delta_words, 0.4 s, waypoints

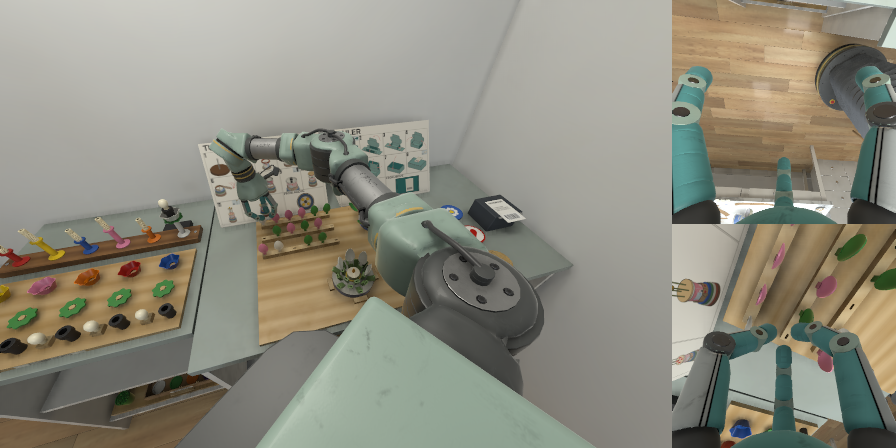R -228 496 550, 16 99 5, 24 1 -97, 18, tips 0 -17 146, 15 8 147, -15 8 147. L -619 272 -7, 0 100 0, 63 0 78, 142, tips 0 82 147, 71 -41 147, -71 -41 147. Base. Head -51 45. Camera 612, 0 70 71, 100 0 0

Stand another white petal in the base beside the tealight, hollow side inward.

R left 36 down 14 away 28 tipaway 2 ccw 1 tipleft 1 open 1t500500500i500500500m501501500 L near 1 B500500500
